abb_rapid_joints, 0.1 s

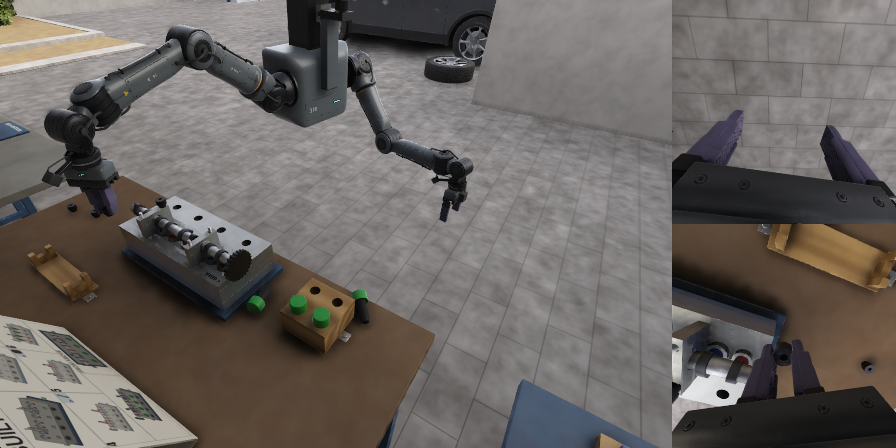R joints -14 131 -75 61 7 69 -22, 158 -864 1006, 0 0 -100, -79 -62 0, 21. L joints 34 -3 -5 64 -1 -98 7, 615 183 666, 0 0 -100, 0 100 0, 94. Torso joints 277. Base. Camera 1066 -1024 1526, -53 59 -61, 74 67 1
T_ROB_R: MoveAbsJ [-13.7,131.4,-75.5,60.7,7.2,69.0,-21.9], vmax, fine, tool0;
T_ROB_R: g_MoveTo 21.3;
T_ROB_L: MoveAbsJ [34.0,-3.5,-5.0,63.7,-0.8,-97.8,6.9], vmax, fine, tool0;
T_ROB_L: g_MoveTo 94.0;
Set_torso [277.2];
Set_base [0.0,0.0,0.0];

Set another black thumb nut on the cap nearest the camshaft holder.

T_ROB_R: MoveAbsJ [-16.0,134.9,-70.4,60.7,5.9,72.0,-18.9], vmax, fine, tool0;
T_ROB_R: g_MoveTo 0.4;
